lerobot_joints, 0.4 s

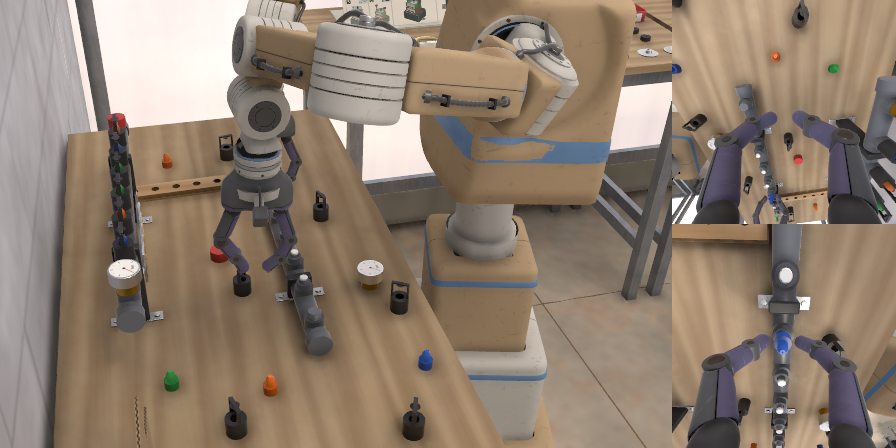R joints 97 0 -115 85 -65 9 -20, 381 -80 70, 0 0 -100, -96 -27 0, 28, tips 0 -24 146, 0 20 146. L joints 119 45 -117 118 -74 11 -9, 363 310 179, 6 1 -100, 98 19 6, 17, tips 0 18 146, 0 -16 145. Torso joints 569. Base. Camera 239 1190 840, 2 -83 -56, -100 -2 1
{"right_j1.pos": 97.1, "right_j2.pos": 0.5, "right_j3.pos": -115.1, "right_j4.pos": 85.5, "right_j5.pos": -65.5, "right_j6.pos": 8.5, "right_j7.pos": -20.1, "right_grip.pos": 23, "right_thumb_x.pos": 0.0, "right_thumb_y.pos": -24.5, "right_thumb_z.pos": 145.6, "right_index_x.pos": 0.0, "right_index_y.pos": 20.5, "right_index_z.pos": 146.3, "left_j1.pos": 118.9, "left_j2.pos": 44.5, "left_j3.pos": -117.5, "left_j4.pos": 117.9, "left_j5.pos": -74.3, "left_j6.pos": 10.9, "left_j7.pos": -8.6, "left_grip.pos": 13, "left_thumb_x.pos": 0.0, "left_thumb_y.pos": 17.7, "left_thumb_z.pos": 145.5, "left_index_x.pos": 0.0, "left_index_y.pos": -15.7, "left_index_z.pos": 145.4, "t1.pos": 569.1, "forward.pos": 0.0, "left.pos": 0.0, "turn_left.pos": 0.0}

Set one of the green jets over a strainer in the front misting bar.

{"right_j1.pos": 99.0, "right_j2.pos": 1.0, "right_j3.pos": -113.8, "right_j4.pos": 86.9, "right_j5.pos": -66.8, "right_j6.pos": 9.8, "right_j7.pos": -19.3, "right_grip.pos": 28, "right_thumb_x.pos": 0.0, "right_thumb_y.pos": -26.6, "right_thumb_z.pos": 145.5, "right_index_x.pos": 0.0, "right_index_y.pos": 26.0, "right_index_z.pos": 146.4, "left_j1.pos": 114.3, "left_j2.pos": 41.8, "left_j3.pos": -119.6, "left_j4.pos": 95.1, "left_j5.pos": -71.9, "left_j6.pos": 8.7, "left_j7.pos": 3.0, "left_grip.pos": 13, "left_thumb_x.pos": 0.0, "left_thumb_y.pos": 17.6, "left_thumb_z.pos": 146.1, "left_index_x.pos": 0.0, "left_index_y.pos": -16.9, "left_index_z.pos": 146.3, "t1.pos": 569.1, "forward.pos": 0.0, "left.pos": 0.1, "turn_left.pos": 0.0}
